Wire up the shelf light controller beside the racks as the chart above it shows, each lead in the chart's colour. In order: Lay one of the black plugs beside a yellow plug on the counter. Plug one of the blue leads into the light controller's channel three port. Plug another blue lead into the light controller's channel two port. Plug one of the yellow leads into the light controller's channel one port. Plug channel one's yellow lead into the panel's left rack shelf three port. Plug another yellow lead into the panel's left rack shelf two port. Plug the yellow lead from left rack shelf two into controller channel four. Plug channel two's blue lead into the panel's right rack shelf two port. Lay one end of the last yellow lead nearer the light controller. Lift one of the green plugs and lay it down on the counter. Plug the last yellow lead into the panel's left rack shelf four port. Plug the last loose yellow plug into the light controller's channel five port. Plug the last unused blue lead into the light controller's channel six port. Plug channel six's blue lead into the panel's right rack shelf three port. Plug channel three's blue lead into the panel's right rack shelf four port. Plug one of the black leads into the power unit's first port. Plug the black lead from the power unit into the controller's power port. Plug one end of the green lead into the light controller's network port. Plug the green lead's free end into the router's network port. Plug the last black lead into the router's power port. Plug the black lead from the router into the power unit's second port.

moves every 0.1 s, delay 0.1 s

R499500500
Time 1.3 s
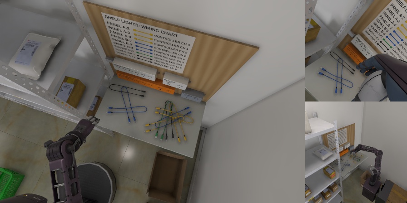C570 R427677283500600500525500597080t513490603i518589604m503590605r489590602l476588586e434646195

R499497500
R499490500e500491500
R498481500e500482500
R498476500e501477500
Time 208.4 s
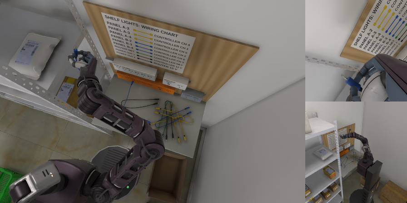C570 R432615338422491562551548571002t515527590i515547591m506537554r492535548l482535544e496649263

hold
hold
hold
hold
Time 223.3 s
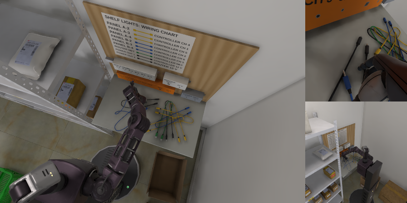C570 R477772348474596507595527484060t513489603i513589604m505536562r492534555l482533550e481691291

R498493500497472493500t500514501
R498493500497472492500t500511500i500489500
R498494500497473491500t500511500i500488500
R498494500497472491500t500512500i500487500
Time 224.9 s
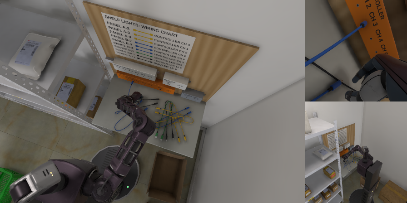C570 R477765348542591493528495596010t513523605i513555605m505536563r492534556l482533550e488686287

R498501498498477484500e507509496
R498503498498476483500e508510495
R498503499499476485500e512512492
R498505498500475487500
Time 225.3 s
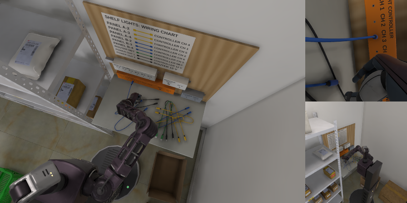C570 R477765348561579507494496600011t513522605i513556606m505536563r492534556l482533550e491689285

R499505497501474489500
R499506497501473491500
R499507497501473492500
R500508497502473493500
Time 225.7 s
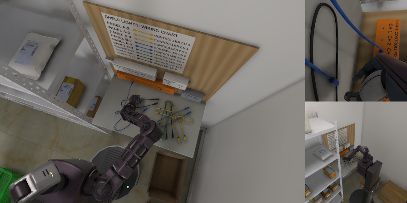C570 R477767348565569531458499591011t513522605i513556606m505536563r492534556l482533550e496691281

R501506497502478495500e530536466
R501504498502485497500e526534469
Re513517483
R499499500501497500500
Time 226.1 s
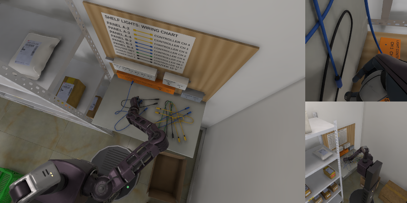C570 R478770348559564549435501576011t513522605i513556606m505536563r492534556l482533550e505700271

hold
hold
hold
hold
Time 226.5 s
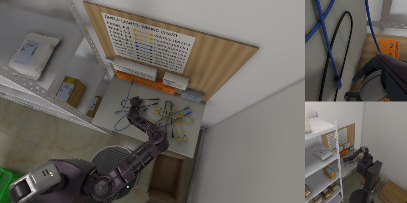C570 R478770348558564550435500576011t513522605i513556606m505536563r492534556l482533550e505700270

R498508500503497503500
R497516499505495505500
R499519498504496504500
R499513498502498502500
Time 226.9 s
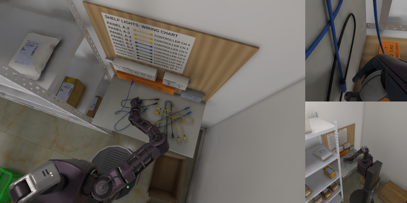C570 R477774348553564555432494573011t513522605i513556606m505536563r492534556l482533550e506704268

R499510499
R498508500
hold
R499502499
